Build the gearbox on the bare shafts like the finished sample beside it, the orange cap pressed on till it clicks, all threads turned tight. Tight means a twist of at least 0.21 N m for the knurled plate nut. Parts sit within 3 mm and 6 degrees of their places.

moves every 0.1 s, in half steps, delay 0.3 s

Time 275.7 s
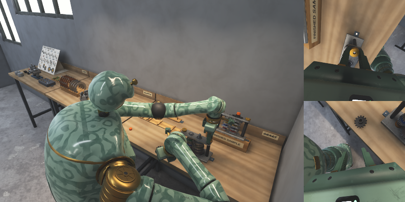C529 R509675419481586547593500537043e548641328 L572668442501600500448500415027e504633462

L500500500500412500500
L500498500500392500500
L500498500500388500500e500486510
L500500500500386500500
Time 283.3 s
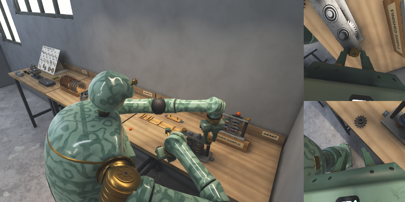C529 R509675419481586547593500537043e548641328 L572669442501600501597499526038e504627466

L499500498500388500500
L499498498500388500500
L498498501500388500500
L498498501500386500500
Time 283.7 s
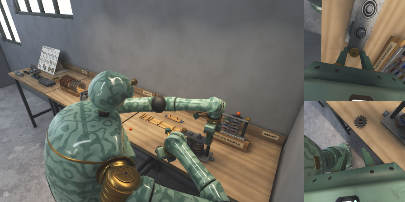C529 R509675419481586547593500537043e548641328 L572669442500600501546499589038e505625467

L500500500500386500500
L499500498500388500500
L499498498502386499500
L498498501502388499500
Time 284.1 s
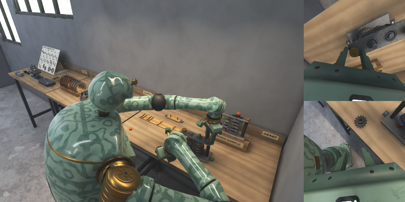C529 R509675419481586547593500537043e548641328 L572669442500600501476500597038e505623467

L498498501499388498500
L500498500499396498500
L500498500500434500500
L499500498500474500500
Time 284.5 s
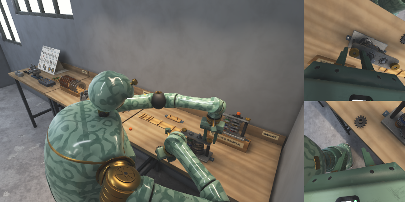C529 R509675419481586547593500537043e548641328 L572669442500600501408500539038e505620468

hold
hold
hold
hold
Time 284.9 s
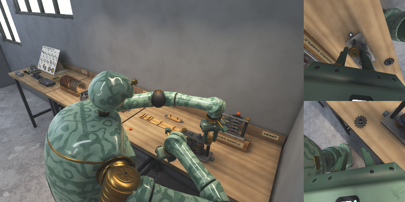C529 R509675419481586547593500537043e548641328 L572669442500600500401500489038e504618468

L497496500500548500462
L497496500500594500500
L500498500500614500500
L499498498500616500500
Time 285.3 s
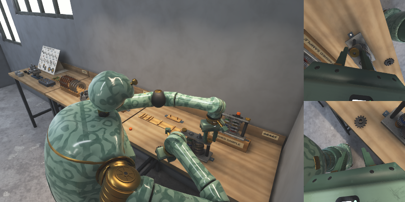C529 R509675419481586547593500537043e548641328 L572669442501600500401501489038e504618469

L497498500500614500500
L497498500500614500500
L497498500500614500500
L497498500500616500500
